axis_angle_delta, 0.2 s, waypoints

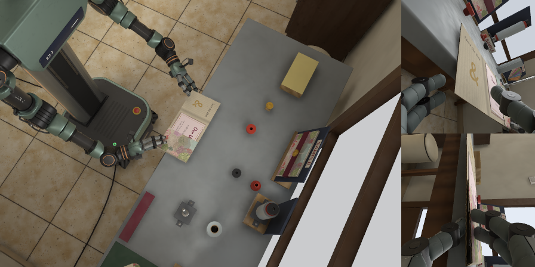R 493 -59 762, 68 73 -7, 5 6 100, 1, tips 0 -7 145, 12 10 147, -12 13 144. L 485 193 764, 85 -49 -20, -10 -52 85, 54, tips 0 36 145, 12 -35 147, -12 -35 147. Base. Camera 814 -322 2189, -13 25 -96, 87 49 1

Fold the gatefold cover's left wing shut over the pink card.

right position: 0.0 0.0 0.0; rotation: -0.95 -0.30 -0.11 0.1; gripper: 0.0; thumb: 0.0 1.1 -0.5; index: 0.0 -1.6 -0.7; middle: 0.0 -0.4 -0.1
left position: 0.9 -0.3 0.0; rotation: 0.92 -0.40 0.03 0.2; gripper: 5.4; thumb: 0.0 0.0 0.0; index: 0.0 0.0 0.0; middle: 0.0 0.0 0.0
base: 0.0 0.0 0.0
